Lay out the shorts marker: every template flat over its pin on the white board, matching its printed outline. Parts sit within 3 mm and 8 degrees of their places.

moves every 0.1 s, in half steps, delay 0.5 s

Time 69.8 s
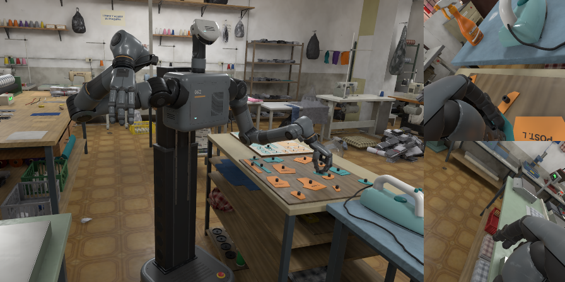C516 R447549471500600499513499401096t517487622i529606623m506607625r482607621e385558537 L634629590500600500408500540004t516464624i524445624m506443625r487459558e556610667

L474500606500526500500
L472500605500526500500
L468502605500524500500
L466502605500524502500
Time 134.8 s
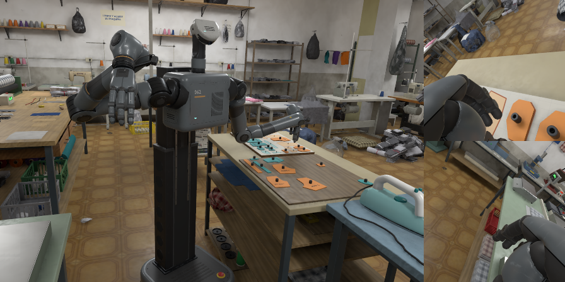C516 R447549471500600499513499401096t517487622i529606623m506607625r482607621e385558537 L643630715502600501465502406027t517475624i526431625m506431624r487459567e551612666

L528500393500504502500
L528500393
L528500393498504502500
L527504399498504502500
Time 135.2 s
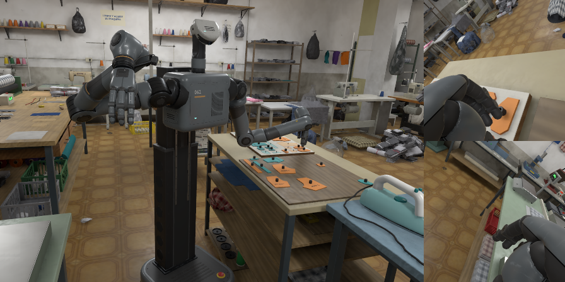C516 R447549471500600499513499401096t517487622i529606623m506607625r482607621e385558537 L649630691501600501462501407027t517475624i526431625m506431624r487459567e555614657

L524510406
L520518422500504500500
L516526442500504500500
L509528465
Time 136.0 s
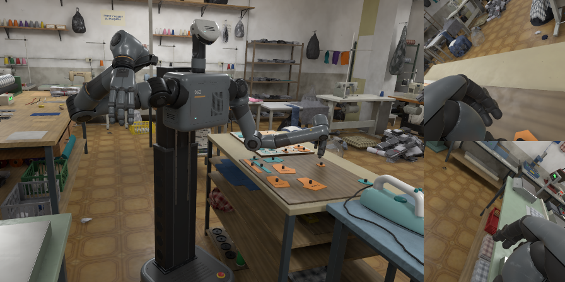C516 R447549470500600499513499401096t517487622i529606623m506607625r482607621e385558537 L660634651500600501458500409027t517475624i526431625m506431624r487459567e564613639

hold
hold
L500506500t500495500i500505500m500504500
L500514500e497502508
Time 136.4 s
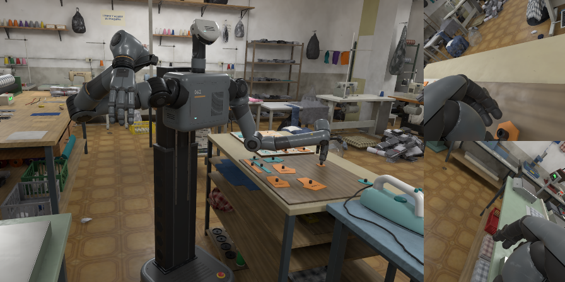C516 R447549471500600499513499401096t517487622i529606623m506607625r482607621e385558537 L660637648500600500457500410027t517475624i526431625m506431624r487459567e563613638

L500520500t500495500i500505500m500505500
L500518500t500496500i500505500m500505500
L500512500t500496500i500505500m500505500
L500504500t500496500i500505500m500505500
Lt500496500i499505500m500505500
Lt500496500i499505500m500505500
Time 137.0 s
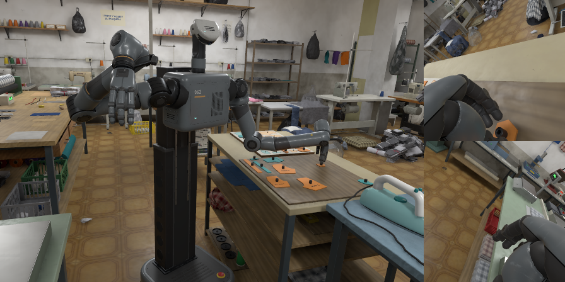C516 R447549471500600499513499401096t517487622i529606623m506607625r482607621e385558536 L660639648500600500457500410020t517471624i525435625m506434624r487459567e563614639

Lt500495500i499505500m500505500
Lt500500499i499506500m500499500
Lt500496498i500502499m500502499
Lt501491497i500503498m500504498r500500498
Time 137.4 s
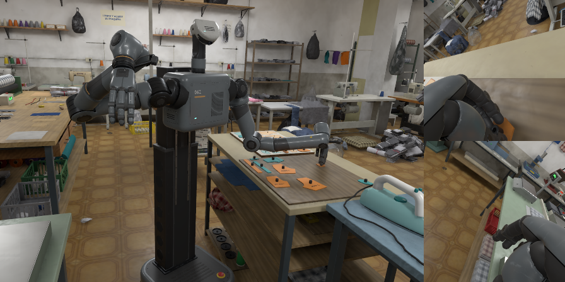C516 R447549471500600499513499401096t517487622i529606623m506607625r482607621e385558536 L660642648500600500457500410010t517467624i525441625m506440624r487459567e562614639

L500494500t501489497m500505498r500500497
L500482500t501492498m500504498
L500466502500504500500r500500497
L497456508500508500500r500500497
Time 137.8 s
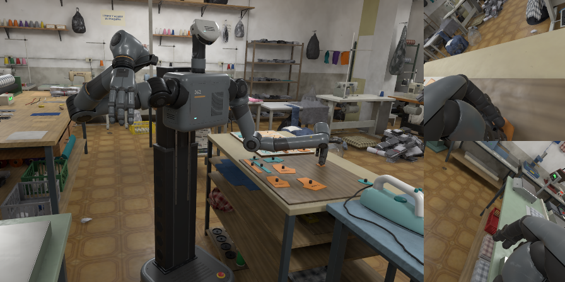C516 R447549471500600499513499401096t517487622i529606623m506607625r482607621e385558536 L660641648500600500457500410006t517466624i524445626m506442625r487459567e563614639

L491456519500516500500
L488462531500526500500r500500497
L482472546500534500500
L476484559500536500500t501492498r500500497
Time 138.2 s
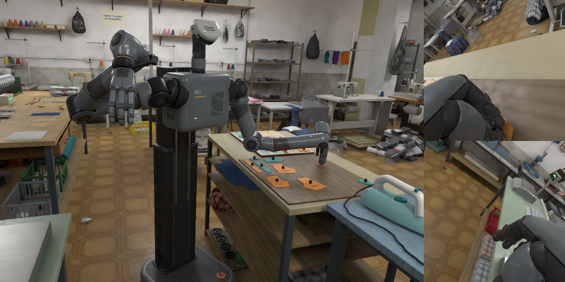C516 R447549471500600499513499401096t517487622i529606623m506607625r482607621e385558536 L660639648500600500457500410004t517464623i524445625m506442625r487459564e563614639

L473494565500536500500t501491498i500504499m500505498r500499497
L473498567500536500500t501490497i500505498e450500562
L473500567500536500500
L473500567500536498500m500506497r500499499
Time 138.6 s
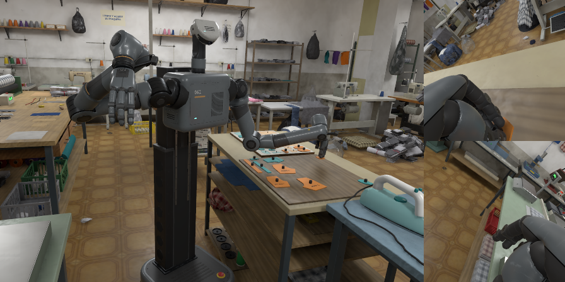C516 R447549470500600499513499401096t517487622i529606623m506607625r482607621e385558537 L658630654500600500441500419004t517464623i524445625m506442625r487459560e560614645

L473500567500536498500
L473500565500536500500
L473500565498536500500
L473500567498536500500
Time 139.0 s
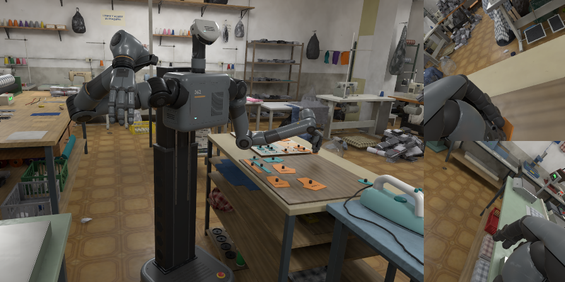C516 R447549471500600499513499401096t517487622i529606623m506607625r482607621e385558537 L653629667500600500423500436004t517464623i524445624m506442625r487458557e549615658

L473500567500536500500
L473500567500536500500
L473500567500536500500
L471500567500536500500
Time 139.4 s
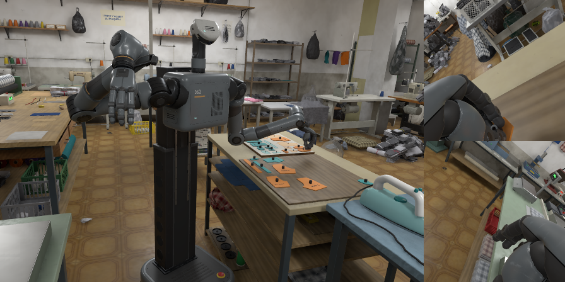C516 R447549471500600499513499401096t517487622i529606623m506607625r482607621e385558537 L647629681500600500409500459004t517464623i524445624m506443624r486458557e540612669

L471500565500536500500
L473500565498536500500
L476502563498536500500
L476506557500536500500
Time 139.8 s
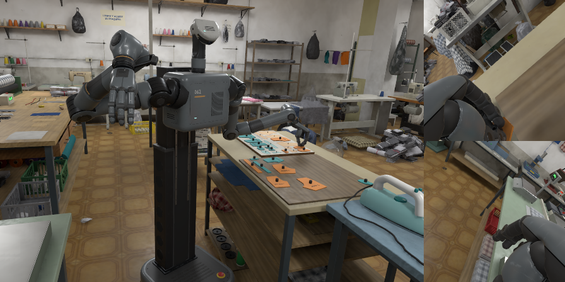C516 R447549471500600499513499401096t517487622i529606623m506607625r482607621e385558537 L641629695500600500401500485004t517464623i524445624m506443624r486458557e532607679

L482514546500536500500
L485524534500536500500
L491528523500530500500
L494526513500518498500
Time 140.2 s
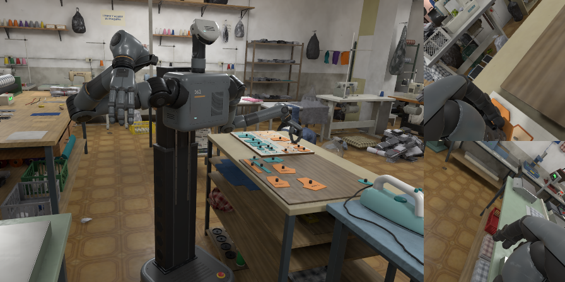C516 R447549471500600499513499401096t517487622i529606623m506607625r482607621e385558537 L635629709500600500401500512004t517464623i524445624m506443624r486458557e529599689

L497516506500510498500
hold
L500500498
hold
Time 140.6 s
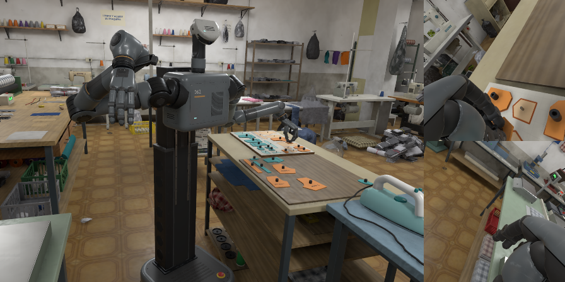C516 R447549471500600499513499401096t517487622i529606623m506607625r482607621e385558537 L632633719500600500407499538004t517464623i524445624m506443624r486458557e531595694

hold
L500502500500502500500
L500504498500508500500
L501508496500508500500
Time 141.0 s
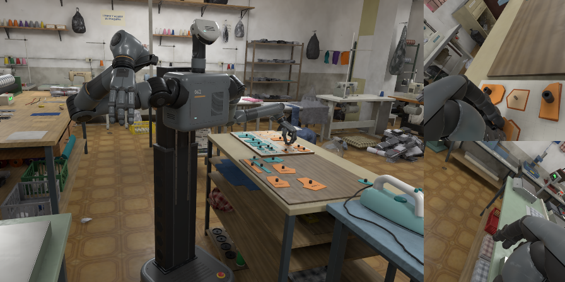C516 R447549471500600499513499401096t517487622i529606623m506607625r482607621e385558537 L631636720500600500410500544004t517464623i524445624m506443624r486458557e531594694

L500510498
L500512500
L500512500
L498512500
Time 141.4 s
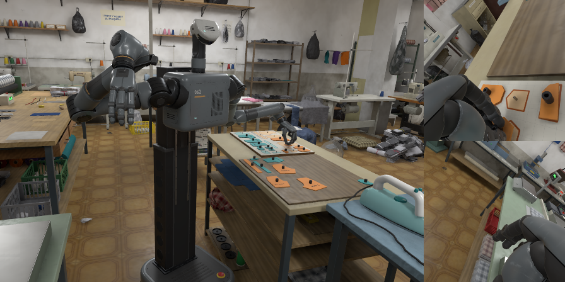C516 R447549471500600499513499401096t517487622i529606623m506607625r482607621e385558537 L631636720500600500411500545004t517464623i524445624m506443624r486458557e532594694

L500512500
L500508500
Lt500491497i500504499
L500500500
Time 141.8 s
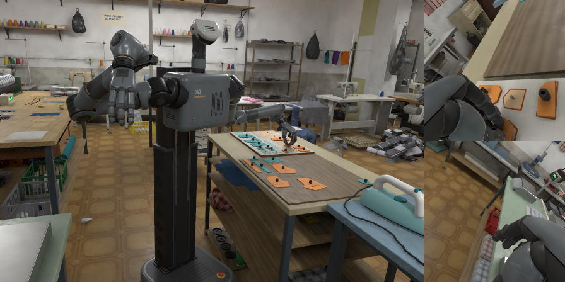C516 R447549471500600499513499401096t517487622i529606623m506607625r482607621e385558537 L631638719500600500412500547004t517464623i524445624m506443624r486458557e532595694

hold
hold
hold
hold
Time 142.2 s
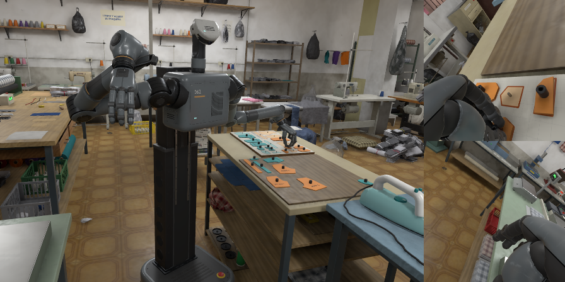C516 R446549470500600499513499401096t517487622i529606623m506607625r482607621e385558537 L631640719500600500412500547004t517464623i524445624m506443624r486458557e532595693

hold
Lt500495499i500502499m500503499
L500502500t500499500i500501500m500501500
Lt500501500i500499500m500499500
Lt500502500i500498500m500498500
Lt500502500i500497500m500498500
Lt500503500i500497500m500497500
L500492500t500510500i501490500m500492500r500501504
L500482498t500513500i501490500m500492500r500502506
L505466493t500508500r500502508
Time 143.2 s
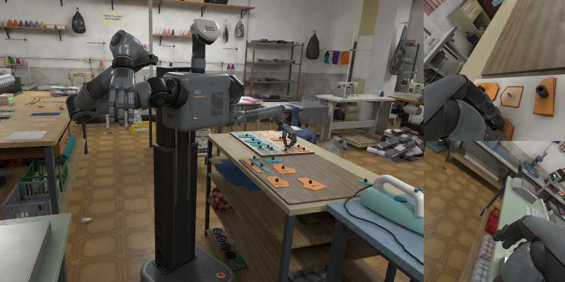C516 R446549470500600499513499401096t517487622i529606623m506607625r482607621e385558537 L631640719500600500412500547007t517465623i524443625m506441625r486458557e532595693

L509458481500498500500t500503500
L519462460500496500500t500499500r500500504
L528474437500494502500i500499500
L539488416500492502500
L545496405500492500500r500500501
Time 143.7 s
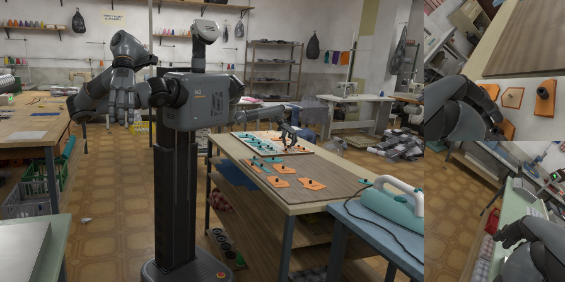C516 R447549471500600499513499401096t517487622i529606623m506607625r482607621e385558537 L631637719500600500412500547025t517475623i525434625m506433625r487459561e532594694

L547500401500494500500
L547500399500494500500
L547500399500492498500
L547500399500492498500
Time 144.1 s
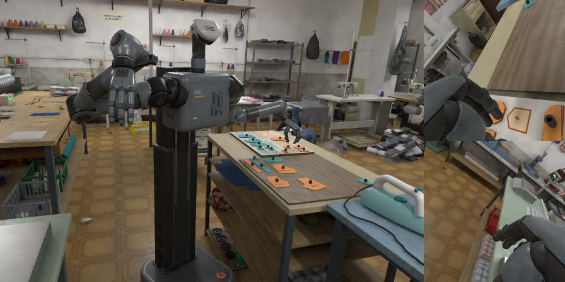C516 R446549471500600499513499401096t517487622i529606623m506607625r482607621e385558537 L636630709500600500410500544027t517476623i525432625m506432625r487460566e533596693

L547500399498494500500
L547500399498494500500
L547500399500494500500
L545500399500492500500e552518454
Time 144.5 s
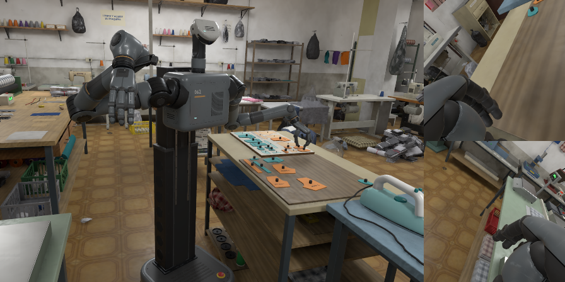C516 R447549471500600499513499401096t517487622i529606623m506607625r482607621e385558537 L646630687500600501408499539027t517475623i525431625m506432625r487460567e539600688

L545498399500492500500e553516448
L545500399500494500500
L547500399500494498500
L547500399500494498500
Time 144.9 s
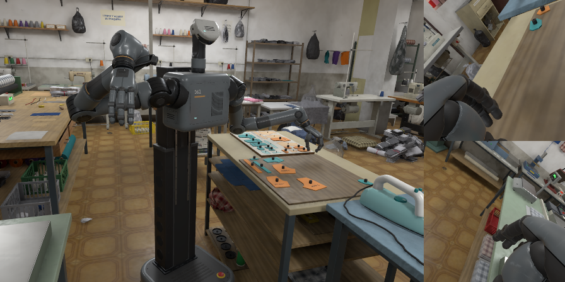C516 R447549471500600499513499401096t517487622i529606623m506607625r482607621e385558537 L656630665500600500406500534027t517475623i525431625m506432625r487460567e550604681

L545500399500494500500
L545500401500492500500
L547498399500492498500
L547498399500494498500
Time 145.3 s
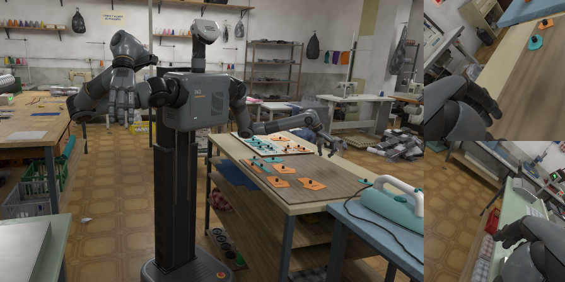C516 R447549470500600499513499401096t517487622i529606623m506607625r482607621e385558537 L666630644499600500404499529027t517475623i526431625m506432625r487460567e562606670

L545500399500494500500
L545500399500492500500
L545500399500492498500
L545500401500494498500
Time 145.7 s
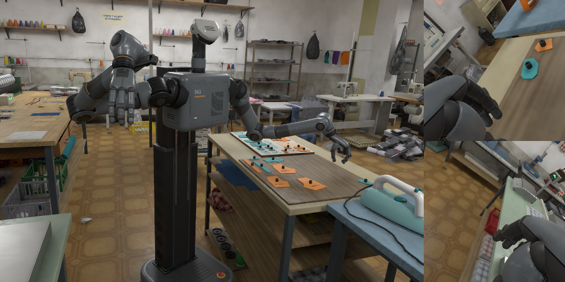C516 R447549471500600499513499401096t517487622i529606623m506607625r482607621e385558537 L677630622499600500403499524027t517475623i525431625m506432625r487460567e574605656

L540504408498494498500
L537512418498494498500
L529524435500492500500
L520530454500492500500
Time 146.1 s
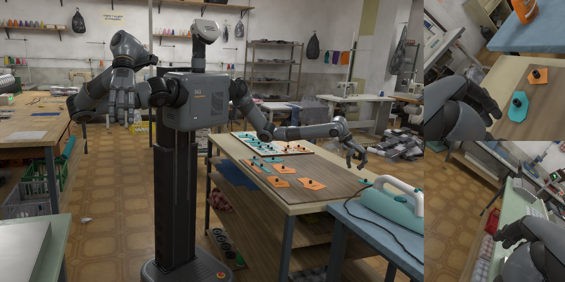C516 R447549471500600499513499401096t517487622i529606623m506607625r482607621e385558537 L687630600499600501402499518027t517475623i526431625m506432625r487460567e585600639

L512530473
L506524487498498498500
L502512496
hold
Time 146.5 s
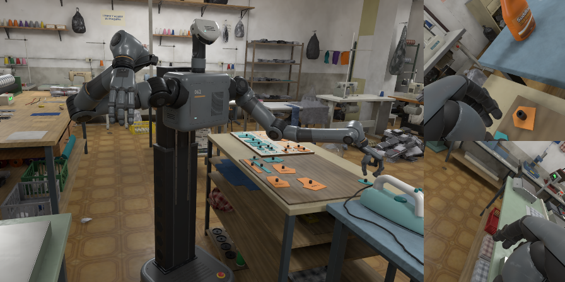C516 R447549470500600499513499401096t517487622i529606623m506607625r482607621e385558537 L696632582500600500401500514027t517475623i526431625m506432625r487460567e592591623

L500500500500500500500
hold
hold
L500510500t500497500i500503500m500503500
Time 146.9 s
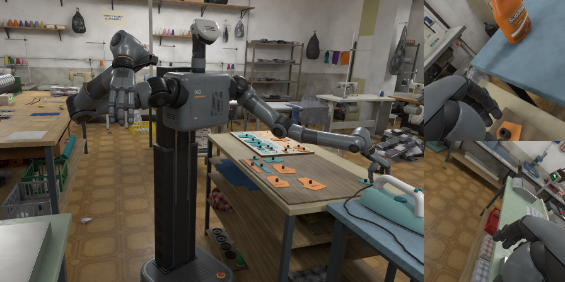C516 R447549470500600499513499401096t517487622i529606623m506607625r482607621e385558537 L698637576500600500401500510027t517475623i526431625m506432625r487460567e593588619

L500518498t500495500i500505500m500506500
L498520498i500505500
L500516498t500496500i499505500m500506500
Lt500496500i499505500m500506500
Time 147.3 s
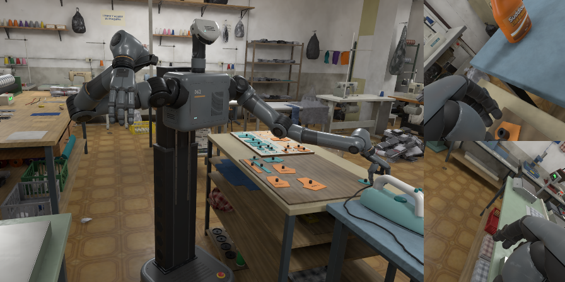C516 R447549470500600499513499401096t517487622i529606623m506607625r482607621e385558537 L698637576500600500401500510027t517475623i526431625m506432625r487460567e593588619

L500502500t500496500i499505500m500506500
Lt500496500i499506500m500506500
Lt500496500i499506500m500506500
Lt499500500i499506500m500501500
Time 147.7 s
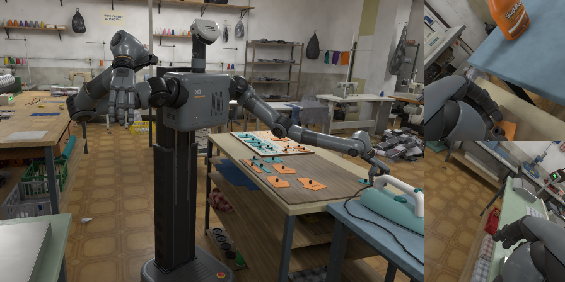C516 R447549470500600499513499401096t517487622i529606623m506607625r482607621e385558537 L698642576500600500401500510016t517470623i525437625m506439625r487460567e593588618

Lt500499500i500503500m500502499
Lt500494498i500502499m500503498r500500499
L500498500t501489497i500503498m500505497r500500497
L500488500t501490497i500502498m500504498
